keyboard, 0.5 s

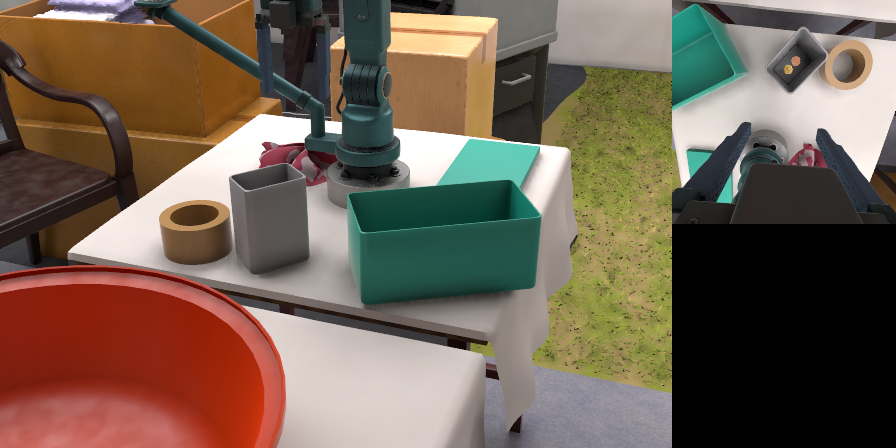R -72 381 1206, 0 100 0, -93 0 38, 80. Camera 632, -1 45 89, 100 3 0

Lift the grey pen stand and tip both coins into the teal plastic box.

> a5 f12 s12 k3 e6 j3
